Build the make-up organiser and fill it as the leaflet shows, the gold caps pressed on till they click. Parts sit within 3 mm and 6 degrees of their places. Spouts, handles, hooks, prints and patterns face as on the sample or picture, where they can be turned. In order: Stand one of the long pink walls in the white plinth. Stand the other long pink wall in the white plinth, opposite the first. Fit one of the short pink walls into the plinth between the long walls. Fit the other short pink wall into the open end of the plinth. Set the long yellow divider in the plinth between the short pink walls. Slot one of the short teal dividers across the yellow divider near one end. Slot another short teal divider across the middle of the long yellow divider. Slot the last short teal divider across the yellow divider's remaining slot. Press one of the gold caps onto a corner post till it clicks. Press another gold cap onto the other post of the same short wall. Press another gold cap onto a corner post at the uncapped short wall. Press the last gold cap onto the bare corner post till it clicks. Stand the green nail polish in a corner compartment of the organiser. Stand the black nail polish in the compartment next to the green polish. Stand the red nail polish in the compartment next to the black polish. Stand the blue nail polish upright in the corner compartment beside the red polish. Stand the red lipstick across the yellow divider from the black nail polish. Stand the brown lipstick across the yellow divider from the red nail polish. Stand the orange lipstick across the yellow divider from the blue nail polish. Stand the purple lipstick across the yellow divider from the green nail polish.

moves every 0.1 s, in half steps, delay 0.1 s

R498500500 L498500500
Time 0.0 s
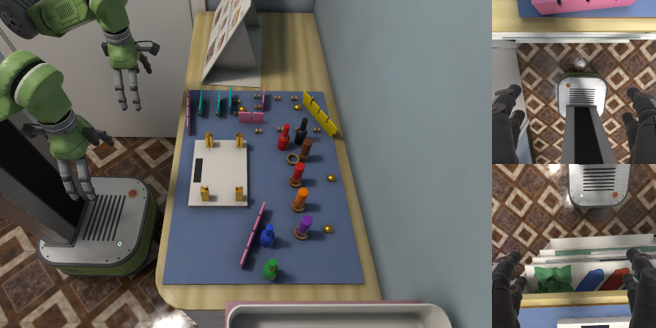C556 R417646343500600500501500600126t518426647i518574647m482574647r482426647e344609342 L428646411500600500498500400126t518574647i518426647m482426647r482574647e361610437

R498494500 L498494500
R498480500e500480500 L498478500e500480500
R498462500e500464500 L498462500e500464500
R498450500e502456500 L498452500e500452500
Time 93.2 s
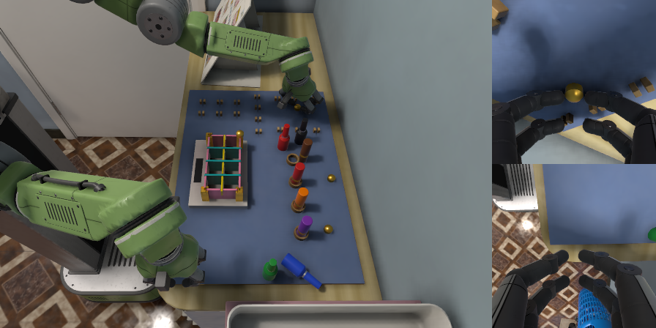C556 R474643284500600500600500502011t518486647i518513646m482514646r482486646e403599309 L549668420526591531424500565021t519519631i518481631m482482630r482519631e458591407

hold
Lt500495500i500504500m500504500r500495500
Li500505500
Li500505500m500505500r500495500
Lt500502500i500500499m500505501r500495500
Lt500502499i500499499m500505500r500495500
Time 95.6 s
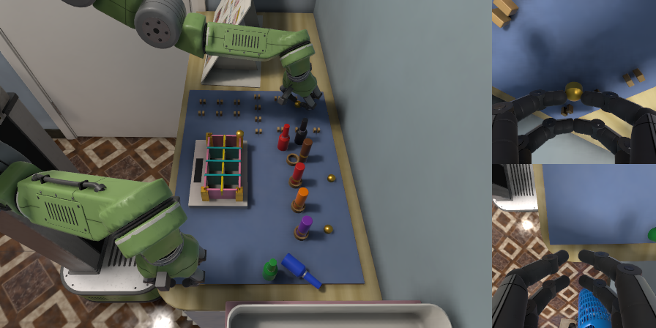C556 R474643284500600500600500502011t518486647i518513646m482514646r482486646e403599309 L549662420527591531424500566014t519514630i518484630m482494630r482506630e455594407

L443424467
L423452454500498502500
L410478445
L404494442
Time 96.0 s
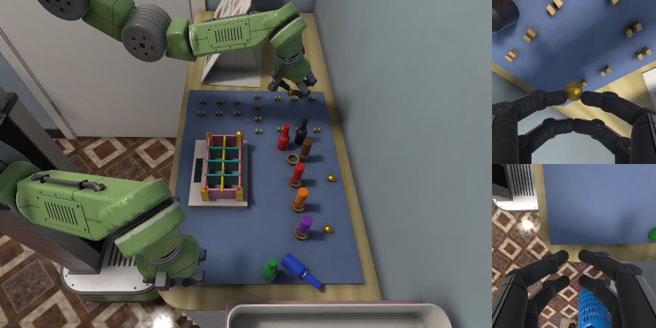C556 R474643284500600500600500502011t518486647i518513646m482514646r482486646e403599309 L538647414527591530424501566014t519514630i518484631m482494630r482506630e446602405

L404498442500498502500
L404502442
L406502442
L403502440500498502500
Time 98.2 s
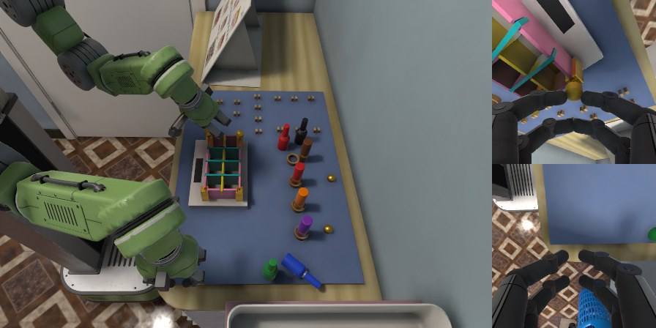C556 R474643284500600500600500502011t518486647i518513646m482514646r482486646e404599309 L484649379525592531423500564014t519514630i518484631m482494630r482506630e408619399

L498502502
L498504502
L498508502
L498510500
L498510500
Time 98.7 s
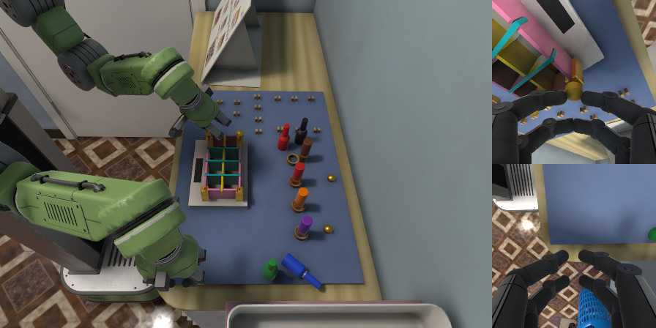C556 R474643284500600500600500502011t518486647i518513646m482514646r482486646e404599309 L484650379525592531423500564014t519514630i518484631m482494630r482506630e408619399

L498508502
L498506502t500496499i500504498
hold
Li500505498m500506497r500494497
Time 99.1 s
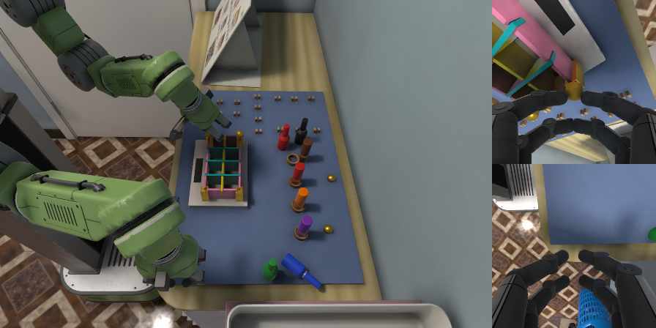C556 R474643284500600500600500502011t518486647i518513646m482514646r482486646e404599309 L484651379526592531423500564013t519514630i518485630m482494630r482506630e407620400

Lt500496498
Lt500494498i500508497m500509496r500491496
L496506503t500493496i500510495m500511494r500489494
L496510503t500492496r500488493
L496518503i500511495m500512493
L496524501500500502500i500512495m500513492r500487492
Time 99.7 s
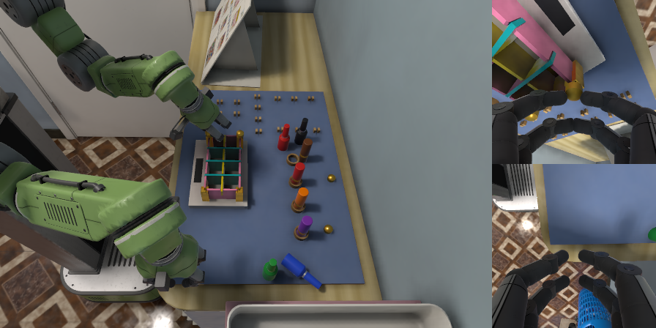C556 R474643284500600500600500502011t518486647i518513646m482514646r482486646e404599309 L484651379526592531423500564013t519514630i518485630m482494631r482505631e407620400

L496530501t500491496i500513494m500514491r500486491
L496536501t500490496i500514494
L496538501m500515490r500485490
L496538501
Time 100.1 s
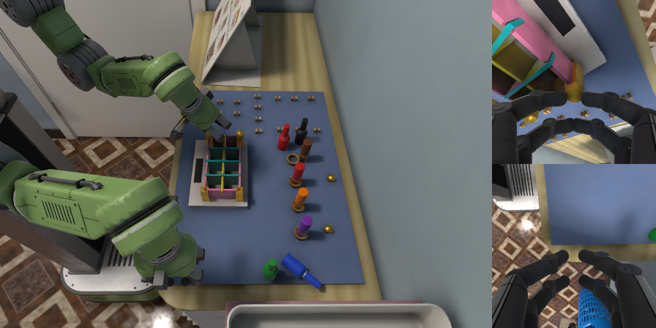C556 R474643284500600500600500502011t518486647i518513646m482514646r482486646e404599309 L484653379526592530423501564014t518515627i518484627m482494631r482505631e407620400

L496530501t500488498i500516495m500517489r500483489
L496520501
L496508501t500487497i500517494m500518487r500482487
L496498501t500487495i500518492r500481486
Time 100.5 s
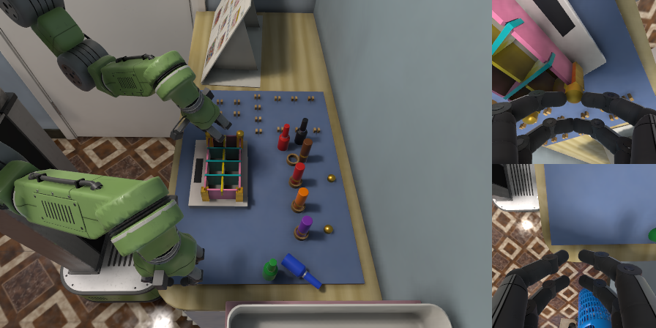C556 R474643284500600500600500502011t518486647i518513646m482514646r482486646e404599309 L484652379525592529423501564014t518514628i518484628m482494631r482505631e408620400

L496498501t500487494i500519491m500519486
Lt500487492i500520489m500520485r500480485
hold
Lt500485491i500521487m500521485r500479484
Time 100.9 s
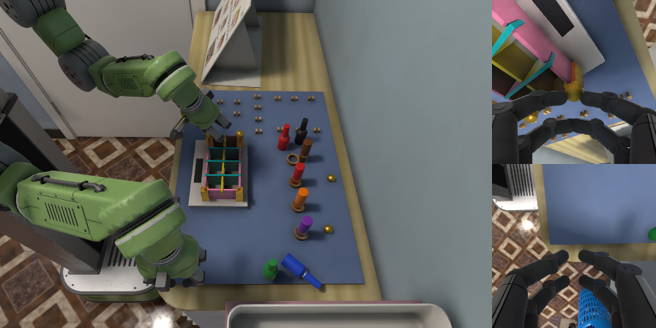C556 R474643284500600500600500502011t518486647i518513646m482514646r482486646e404599309 L484652379525592530423500564013t518514630i518485630m482495630r482505630e407620400

hold
R498494502 Lt500484490i500523486m500522483r500478483
R500488502
R500484500 Lt500484489i500524484m500523482r500477481
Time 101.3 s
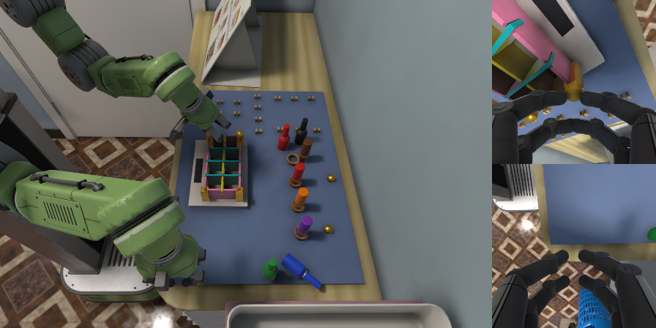C556 R474642284500600500600500502011t518486647i518513646m482514646r482486646e404599309 L484652379525592531423500564013t518513630i518484630m482495630r482505630e407620400

R498484500
Lt500483488i500526482m500524480r500476480
hold
Lt500482487i500527481m500525479r500475478
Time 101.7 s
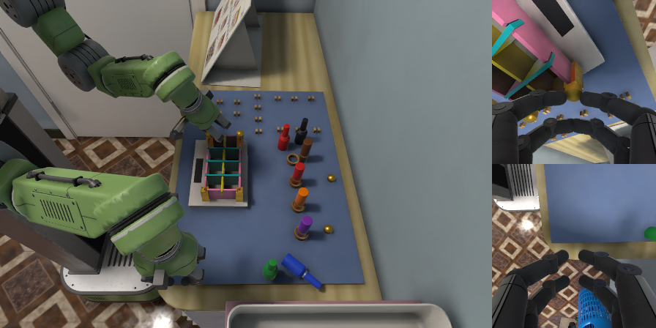C556 R474640284500600500600500502011t518486647i518513646m482514646r482486646e404598309 L484652379525592531423500564013t518513630i518484630m482495630r482505630e407620400

hold
hold
hold
R499498504
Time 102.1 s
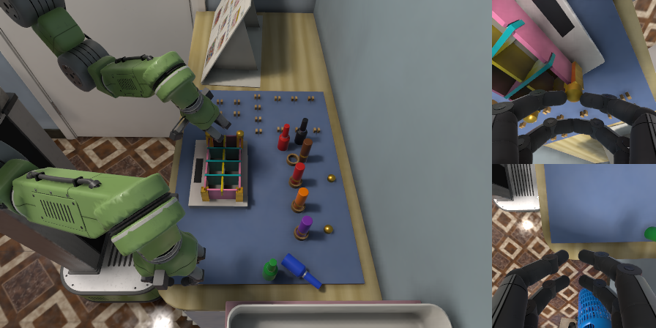C556 R474640284500600500600500502011t518486647i518513646m482514646r482486646e404598309 L484652379525592531423500564013t517514630i518484630m482495630r482505630e407620400

hold
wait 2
Rt500497501i500503501m500503501r500497501
Rt500483505i500518505m500517505r500483505
Rt500461505i500539505m500539505r500461505
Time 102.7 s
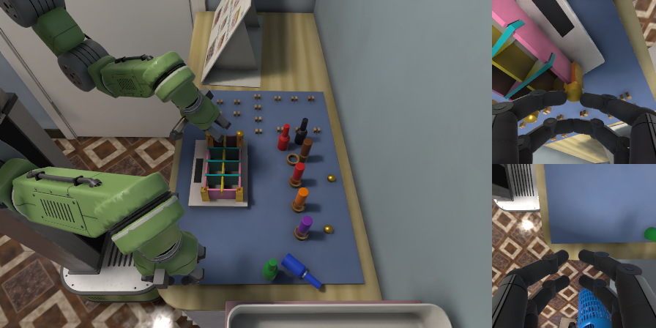C556 R474640284500600500600500502012t518486647i518514646m482514646r482486646e404597309 L484652379525592531423500564013t517514630i518484630m482495630r482505630e407620400

Rt500451500i500550500m500551500r500449500
Rt500460495i500543495m500543495r500457495
Rt500477495
Rt500490497 Lt502482487
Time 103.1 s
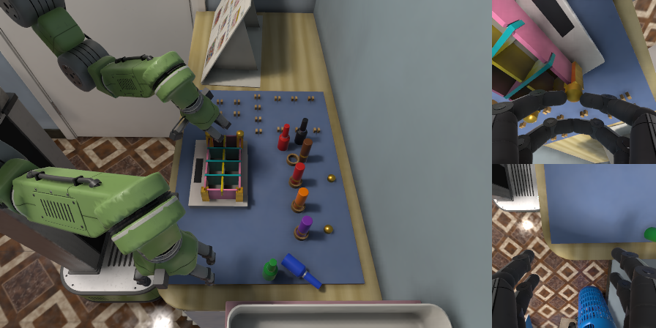C556 R474640284500600500600500502119t518432648i518567649m482567649r482433649e404597309 L484652379525592531423500564013t517514630i518484630m482495630r482505630e407620400

Ri500504499m500504499 Lm500524479
Lm500523479r500476478
Rr500499500 Lm500524479r500476479
L498500500t499482488
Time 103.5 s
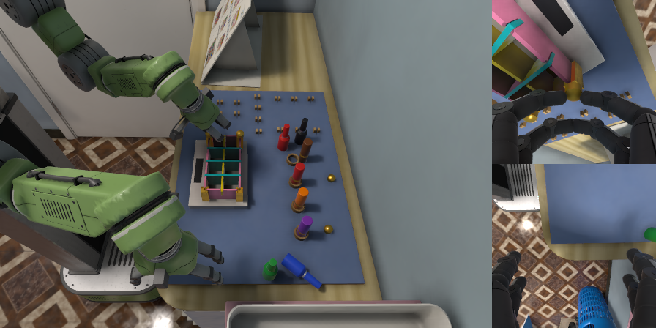C556 R474640284500600500600500502126t518426647i518574646m482574647r482427647e404597309 L484652379525592531423499564013t519513630i518484630m482495630r482505630e407620400

hold
Lr500475479
Lt501482487
Li499527481m500525480
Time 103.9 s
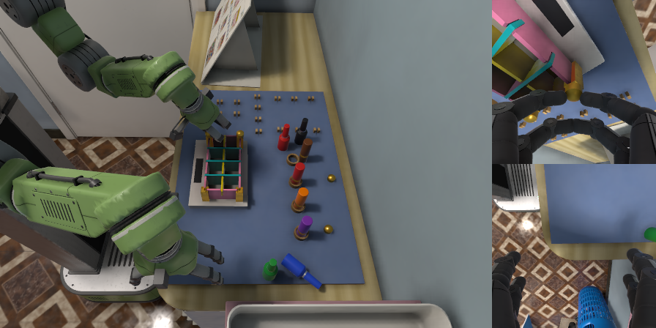C556 R474640284500600500600500502126t518426647i518574647m482574647r482426647e404597309 L484652379525592531423499564013t517513631i518484630m482495630r482505630e407620400

Li498527481
Lm500524480
Lr500476479
Lm500523480r500477479
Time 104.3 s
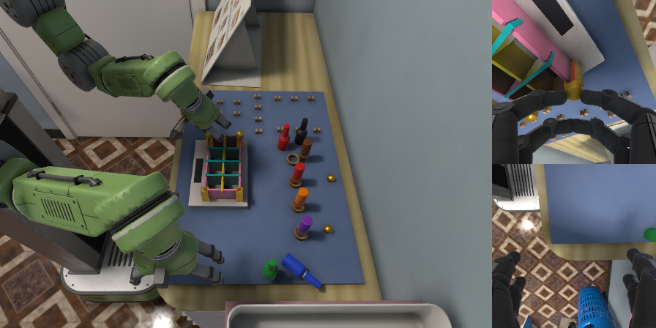C556 R474640284500600500600500502126t518426647i518574647m482574647r482426647e404597309 L484652379525592531423499564013t520514630i518484630m482495630r482505630e407620400

R501498504t500506500i500494500m500494500r500506500 Lt499490494i500515492m500511491r500488491
R505496509500496498500t500512500i500489500m500489500r500511500 L498502500t499500500i500501500m500497500r500503500
R521496521499486496500t500512500i500488500m500489500r500512500 Lt500501500i500499500m500496500r500505500
R543496539499476494500t500509500i500489500m500490500r500511500 Lt500502500i500498500m500495501r500505501
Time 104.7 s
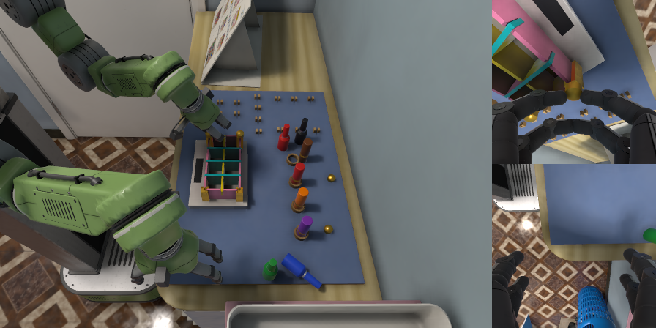C556 R475640286500600500600500504115t518435647i518565647m482565647r482435647e405598309 L484652379525592531423500564014t519514630i518484630m482493630r482506630e407620400

R566498556497466492500t500506500i500489500m500489500r500511500 L498504502500498500500t500503500i500497500m500496500r500504500
R579500566497458490500t500505500i500489500m500489500r500511500 Lt500503500i500497500m500497500r500503500
R590498567496452488500t500505500i500489500m500490500r500511500 L498494502500500500500t500507500i500493500m500491500r500509500
R593498562494452489500t500507500i500489498m500489499r500511498 L498482500t499505500m500490500r500510500
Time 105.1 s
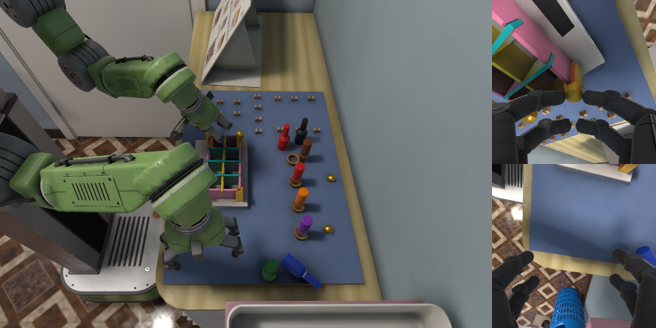C556 R490640297506600499595495530092t518444647i518552647m482552647r482448647e415599310 L484652379524592531422499563020t519517630i518481630m482489630r482511630e407620400

R594496556492452489500t500508500i500489493m500489495r500511493 L497466508498500500500t499502500i500498500
R597498550492452489500t500508500i500488488m500489490r500512488 L497454521494500503500t499497500i500502500m500497500r500503500
R601496543492452487500t500508497i500488486m500488485r500512486 L498456543489500510500i500504501m500500501
R602498539490450487500t500509494i500489491m500489489r500511491 L499474569482500516500
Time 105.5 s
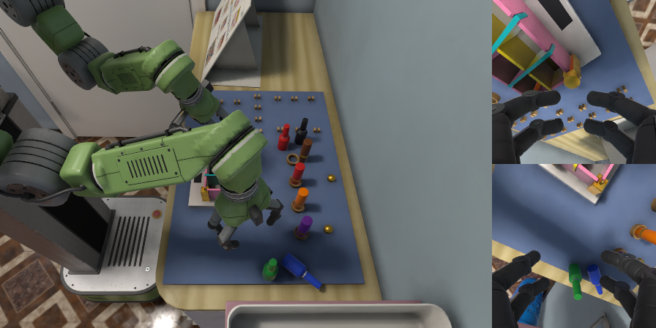C556 R511640308513599497578492562067t518453647i518536638m482537640r482464638e431598313 L484645382523593528423500564025t518520630i518478630m482480630r482520630e408617401

R605498533490450487500t500509490i500490495m500490493r500510495 L498492591476500519500
R608498526488452487500t500510488i500491499m500490498r500509499e578482512 L497498603473500522500i500501500
R610498520488454487500t500511490i500494499m500494499r500506499 L497498599473500522500m500501500r500499501
R610502512487454490500t500509494i500495500m500495500r500505500 L497498587476500519500
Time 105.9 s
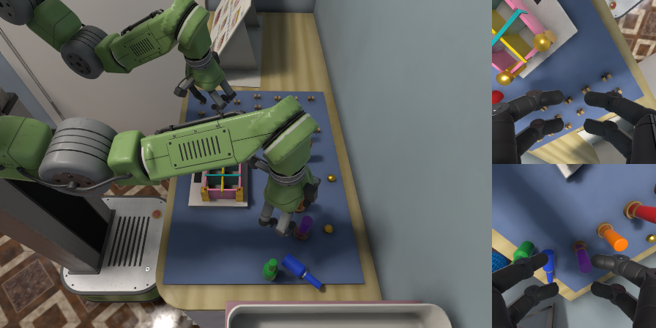C556 R531640314520598496555492583045t518465637i518525631m482526631r482475631e443595315 L483643398511598513423500564022t518518630i518481631m482481631r482520630e409615407

R605514504487458490500t500507497i500495500m500495500r500505500e547472504 L498500563484500514500e501438524
R595532500489462489500t500507499 L498502534493500509500r500499500e498448512
R570538497491472491500t500506500i500498500r500502500e559440500 L498502512498500502500
R542530495493484495500 L496500503500500500500
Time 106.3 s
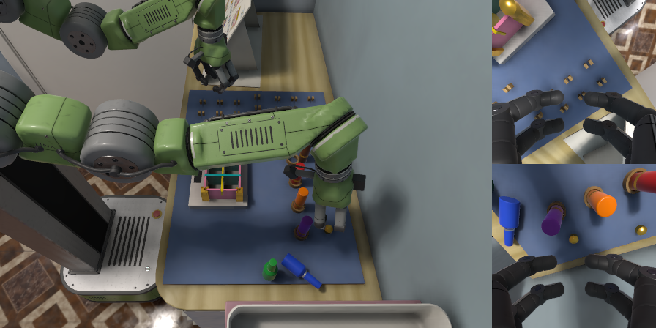C556 R556645316528596495524499597026t518477630i518519631m482519631r482481631e462582317 L483644412500600500423500564021t518518630i518481631m482481631r482519631e409604413

R518516496497492494500t500504500
Rt500502499i500495498m500494498r500505498 L496498501
Rt500501500i500500499m500499500r500500499
Rt500501500i500501500m500501500r500499500 L498498500
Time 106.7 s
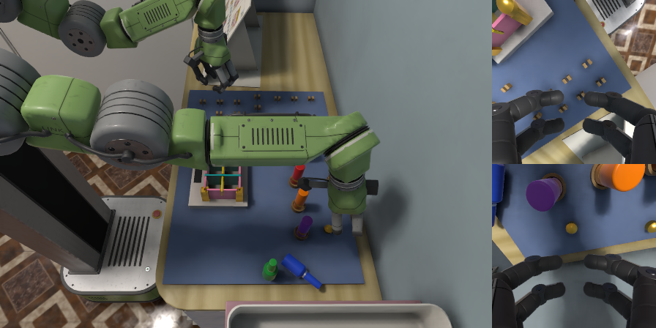C556 R560648316530595494519500598021t518481630i518518630m482518630r482482630e464579317 L483644412500600500423500564021t518518630i518481631m482481631r482519631e409604413

hold
hold
hold
R494498497
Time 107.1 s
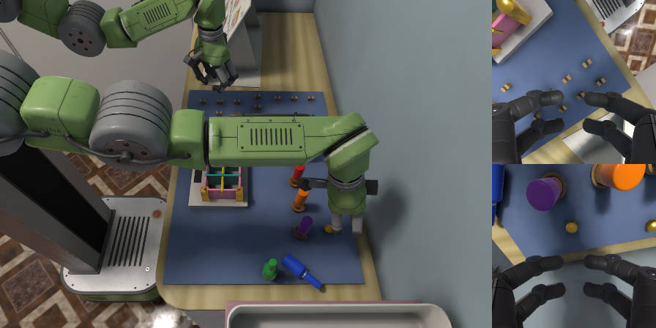C556 R560648316530595494519500598021t518482630i518518630m482518630r482482630e464579316 L483644412500600500423500564021t518518630i518481631m482481631r482519631e409604413

hold
hold
hold
R496502501e504498501 L498504500e506508499
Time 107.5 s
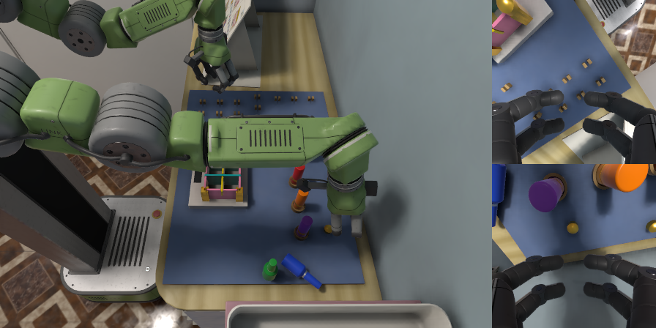C556 R560648315530595494519500598021t518482630i518519630m482519630r482482630e464580316 L483643412500600500423500564021t518518630i518481631m482481631r482519631e409604413

R496516501e504512501 L498516500e506520499
R496532501e504524501 L498534500e504532499
R496542501e506528501 L498544500e502540500
R496540501e506528499 L498542500e502540500
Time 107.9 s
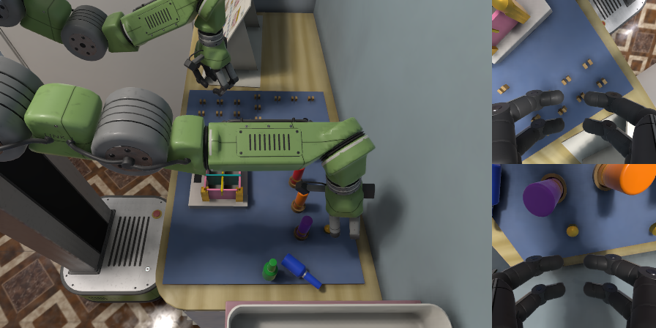C556 R560653315530595494519500598021t518482630i518519630m482519630r482482630e464584316 L483649412500600500423500564021t518518630i518481631m482481631r482519631e409610413

R496534501e504530499 L498534500e504536499
R496530499e504532499 L498530500e504534499
R496530499e504532499 L498530498e504534499
R496520499e502532500 L498522500e506528499
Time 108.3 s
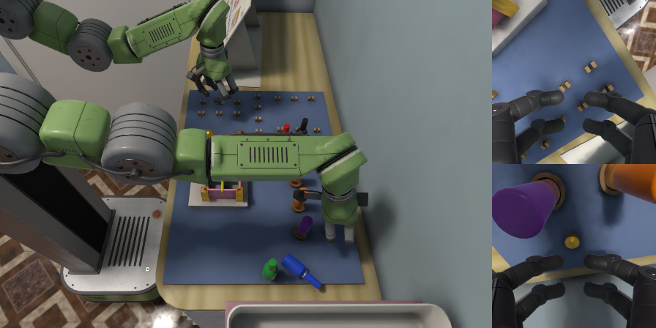C556 R560661315530595494519500598021t518482630i518519630m482519630r482482630e464592316 L483657412500600500423500564021t518518630i518481631m482481631r482519631e409618413

Re504518499 L498508500
hold
hold
hold
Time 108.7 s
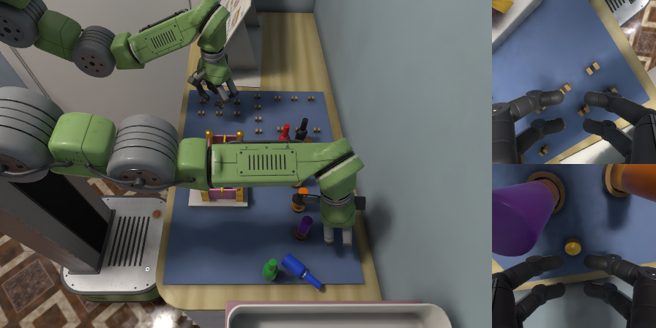C556 R560663315530595494519500598021t518482630i518519630m482519630r482482630e464595316 L483658412500600500423500564021t518518630i518481631m482481631r482519631e409619413

hold
R496508501
R498518500
R496520499
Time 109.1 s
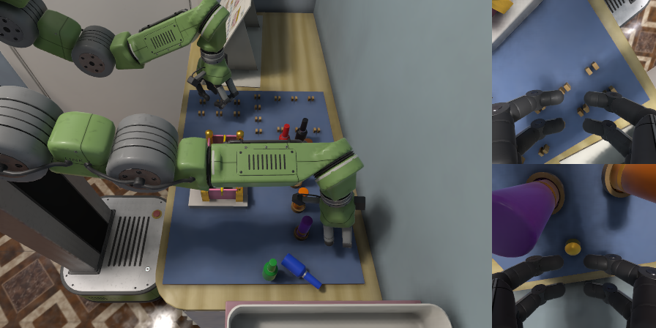C556 R560664315530595494519500598021t518482630i518519630m482519630r482482630e464594316 L483658412500600500423500564021t518518630i518481631m482481631r482519631e409620413

R496516499
R496510501
R496504501
hold
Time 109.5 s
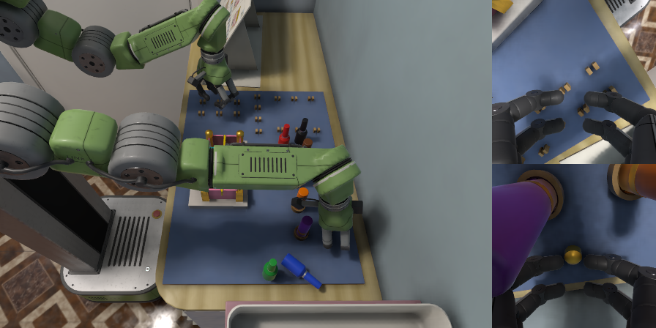C556 R560668315530595494519500598021t518482630i518519630m482519630r482482630e465594316 L483659412500600500423500564021t518518630i518481631m482481631r482519631e409620413

hold
hold
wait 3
R494496501
hold
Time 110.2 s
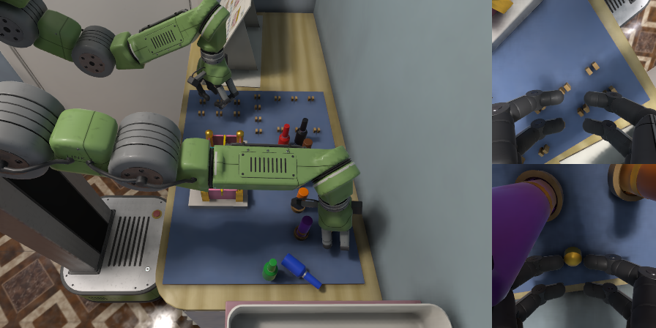C556 R560668315530595494519500598021t518482630i518519630m482519630r482482630e465594316 L483659412500600500423500564021t518518630i518481631m482481631r482519631e409620413

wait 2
Rt500503500i500498500m500498500r500502500
Rt500505500i500495500m500495500r500505500
hold
Rt500503500i500495500m500495500r500505500
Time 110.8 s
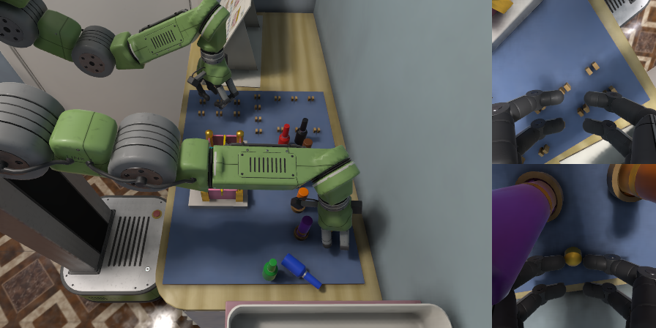C556 R560668315530595494519500598015t518485631i518516631m482516630r482484630e465594316 L483659412500600500423500564021t518518630i518481631m482481631r482519631e409620413

Rt500498500i500501500m500495500r500505500
Rm500495500r500505500
Rm500495500r500505500
Rm500495500r500505500
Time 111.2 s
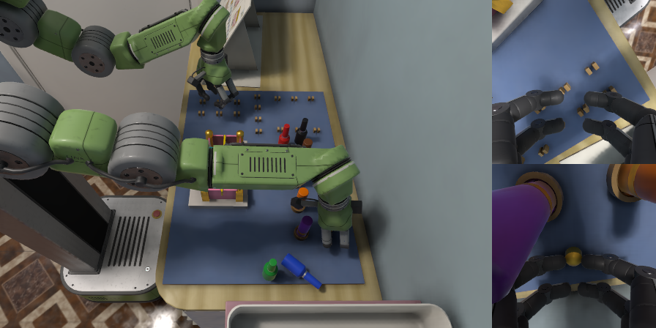C556 R560668315530595494519500598017t518484631i518516631m482511630r482489630e465594316 L483659412500600500423500564021t518518630i518481631m482481631r482519631e409620413

Rm500495500r500505500
Rt500503499i500498499m500499499r500501499
Rt500505498i500494497m500496497r500504497
Rt500506500i500495500m500497500r500503500
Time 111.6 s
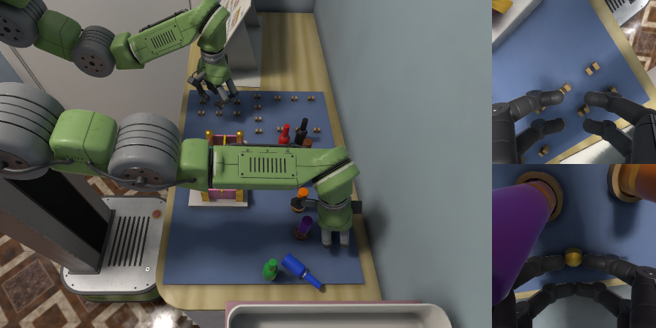C556 R560668315530595494519500598017t518484631i518517631m482507631r482493631e465594316 L483659412500600500423500564021t518518630i518481631m482481631r482519631e409620413

Rt500502500i500499500m500498500r500502500
Rt500503499i500495498m500496498r500504498
Rt500503497i500494496m500495496r500505496
Rt500505498i500493497m500494497r500506497
Rt500505498
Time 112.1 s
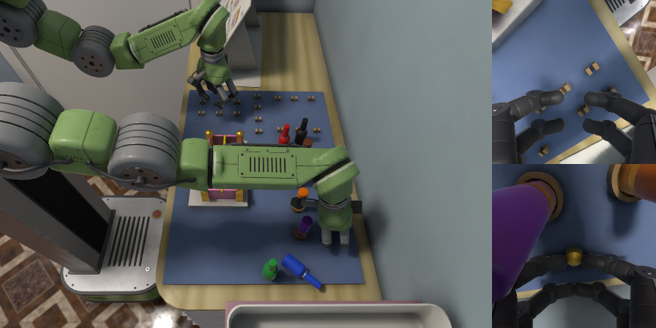C556 R560668315530595494519500598014t518486631i518516631m482506630r482494630e465594316 L483659412500600500423500564021t518518630i518481631m482481631r482519631e409620413

hold
Rm500494497r500506497
R496498501 L498496500
R496488501e506482501 L498488500e504488499
R496472501e504466501 L498474500e504474499
R498454498e504450499 L498456500e504458499
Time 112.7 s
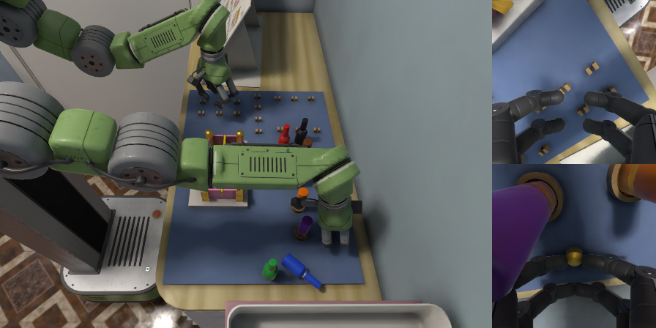C556 R560667315530595494519500598014t518486631i518516631m482506631r482494631e465593316 L483658412500600500423500564021t518518630i518481631m482481631r482519631e409619413

R494446499e504446499 L496448501e504450499
R494444499e502446500 L496446501e504448499
R494452501e504448501 L498454500e504454499
R496464501e506458501 L498466500e504466499
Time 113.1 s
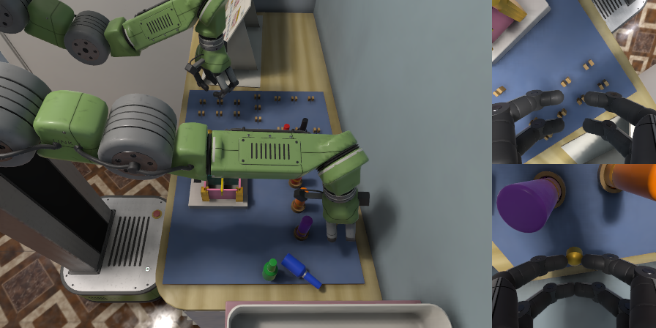C556 R560657315530595494519500598014t518486631i518516631m482506631r482494631e465583316 L483648412500600500423500564021t518518630i518481631m482481631r482519631e409609413

hold
hold
hold
hold
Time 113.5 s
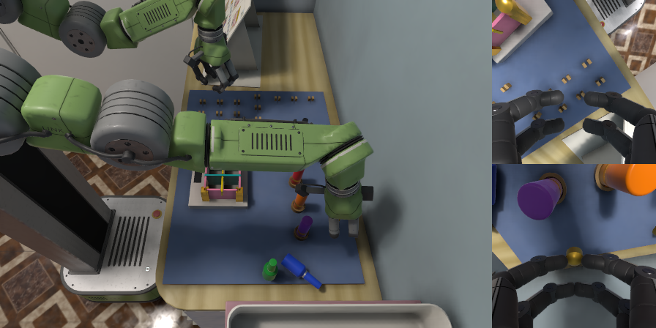C556 R560653315530595494519500598014t518486631i518516631m482506631r482494631e465579316 L483644412500600500423500564021t518518630i518481631m482481631r482519631e409605413

hold
R494484499
R492472501
R482464504
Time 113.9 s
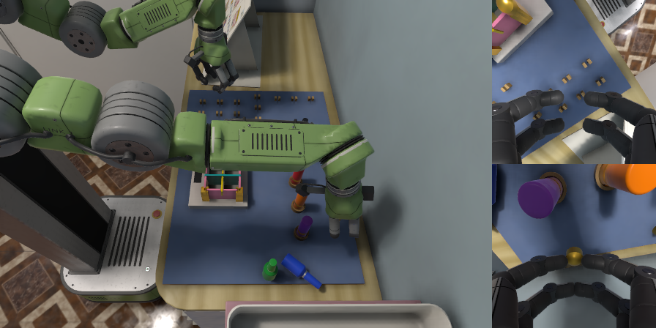C556 R560652315530595494519500598014t518486631i518516631m482506631r482494631e464579316 L483644412500600500423500564021t518518630i518481631m482481631r482519631e409605413

R467464510
R442476518
R421490527
R403498531500498502500
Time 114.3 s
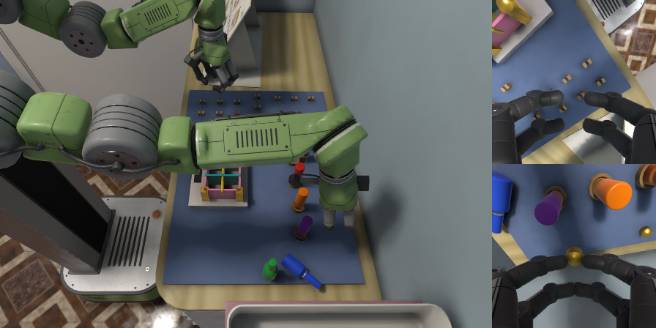C556 R554646317531595494519500598014t518486631i518516631m482506631r482494631e457587317 L483644412500600500423500564021t518518630i518481631m482481631r482519631e409604413

R398498534
R394500534
R396502534e414552509
R396502534500498502500e416546507
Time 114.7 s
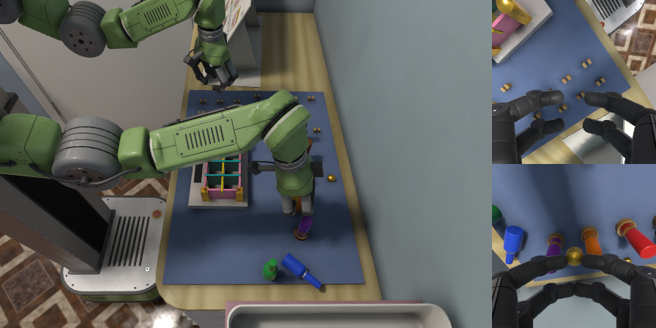C556 R530645325531595495518500598014t518486631i518516631m482506631r482494631e434604320 L483643412500600500423500564021t518518630i518481631m482481631r482519631e409605413

R400502533e420538505
R409504530
R425510526
R452514516
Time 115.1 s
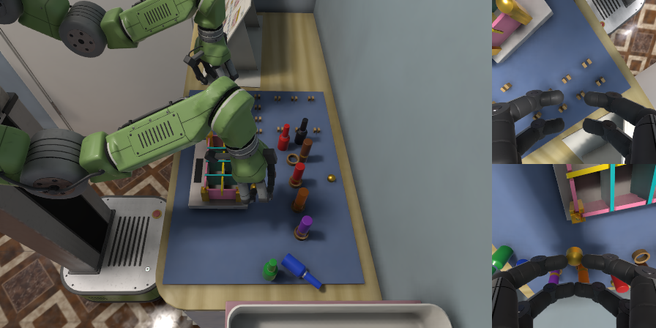C556 R511646331531595495517500599014t518486631i518516631m482506631r482494631e418610320 L483644412500600500423500564021t518518630i518481631m482481631r482519631e409605413

R475518507
R490514501
hold
hold
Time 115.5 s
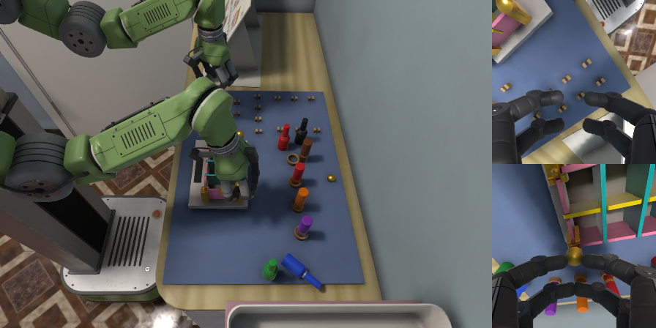C556 R506649333530595495517500598014t518486631i518516631m482506631r482494631e415612320 L483644412500600500423500564021t518518630i518481631m482481631r482519631e410605413

R496498501
hold
R498500500498500502500
R500504500499500506500
